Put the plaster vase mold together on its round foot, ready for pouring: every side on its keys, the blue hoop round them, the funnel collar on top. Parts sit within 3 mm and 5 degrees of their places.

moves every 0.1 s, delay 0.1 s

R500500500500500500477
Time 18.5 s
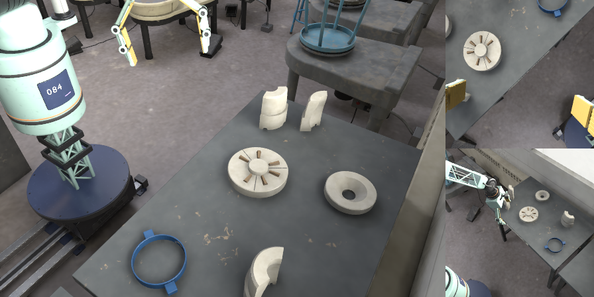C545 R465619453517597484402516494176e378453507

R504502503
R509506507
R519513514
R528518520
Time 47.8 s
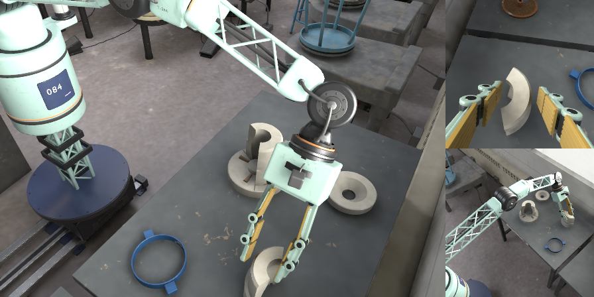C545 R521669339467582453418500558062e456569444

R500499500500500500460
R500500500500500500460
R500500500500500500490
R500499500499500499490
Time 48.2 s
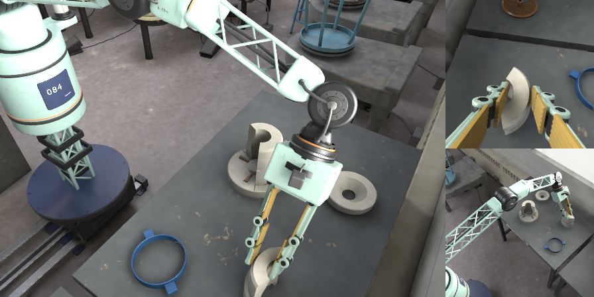C545 R521669340467582453418500558042e456570444

R500495500500500500490
R501489500
R501481500500500500500
R500476500
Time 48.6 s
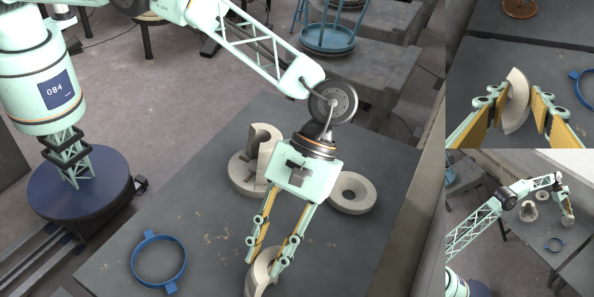C545 R521667339467582454418499558042e455568444

R500478501
R500485501
R500492500
hold
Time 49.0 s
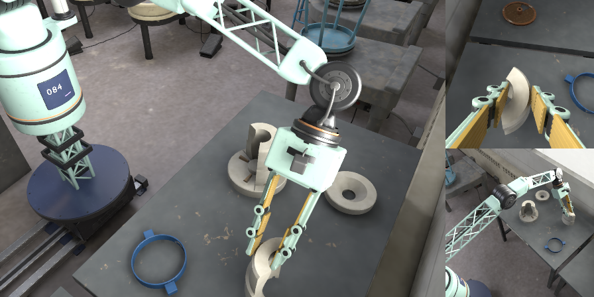C545 R521660340467582453418500558042e455563445

R500499500
hold
hold
hold
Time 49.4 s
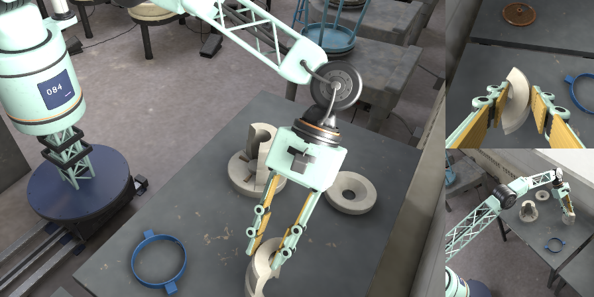C545 R521660339467582453418500558042e455564445

R499494505
R498490512
R495489522500498500500
R493493530500496500500
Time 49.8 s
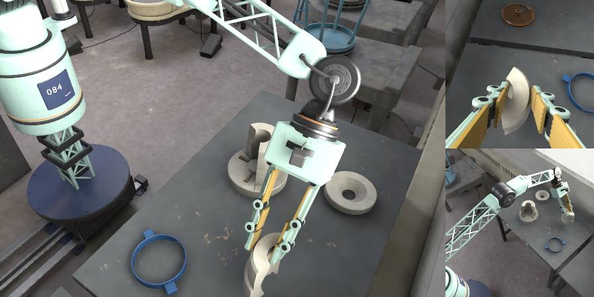C545 R520658342467582452418501557042e454560447

R491495536501493500500
R491494539502491500500
R489494542503490501500
R489495544503489501500
